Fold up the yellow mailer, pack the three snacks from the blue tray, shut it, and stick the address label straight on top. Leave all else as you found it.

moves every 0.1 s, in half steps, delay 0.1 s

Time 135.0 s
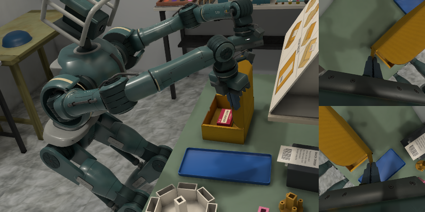C533 R542662483518598512562498422002e461623458 L563660539507597478403502476002e520629612

R494502510502536497500 L489502496498468499500
R494502510500536496500 L489504496498466499500
R494502510501536494500 L489504496498468499500
R494502510501536494500 L489504496497468498500e496488507
R494502510501536494500 L487504495497466498500
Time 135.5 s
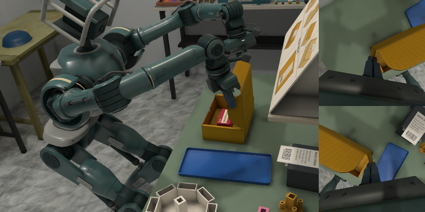C533 R540662486525597505532496405002e458620456 L560661538517597480415503447002e520627615

R496502511501536494500 L487504495497466498500
R496504511501536494500 L490504494497468498500
R496504511502536492500 L490504494495468497500
R496504511502536492500 L490504494495468497500
R496504511502536492500 L490504494495468497500
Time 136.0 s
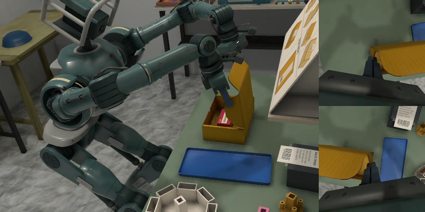C533 R538663489531595496497496400002e456617457 L557661537527595482436503423002e519625617

R496504511502536492500 L490504494495466497500
R496504511503536490500e498482512 L490506494493466496500
R498504512503536490500 L490506494493468496500
R499504511503536490500 L490506494492468498500
R499504511503536490500 L491506492490468497500
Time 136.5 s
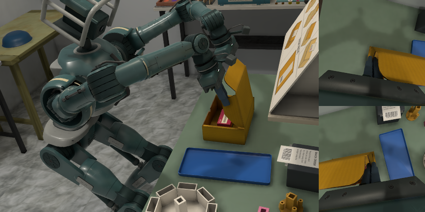C533 R537663492536592486463500407002e455613459 L554662535536592486463500407002e518623616

R492508509500526484500 L488510498490474490500
R483514509492512473500 L479516504488488477500
R476520510488502468500 L476522510487498470500
R475522509486498467500 L475524511488502468500e496498537
R477522508486496472500 L479524509491504472500
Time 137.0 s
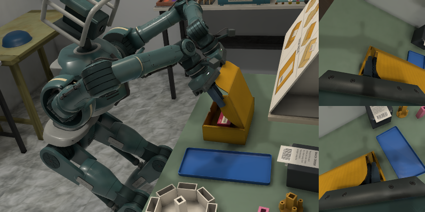C533 R534666495551582476448507415002e452609459 L549665536554582483479493402002e517622620

R483518506489496478500 L484520507492504477500
R489514503491498483500 L490516506494504483500
R491514504493496484500 L490516506497504485500
R489514503493496484500e502498505 L491516504497504485500
R492514502492496486500 L491518504495504484500
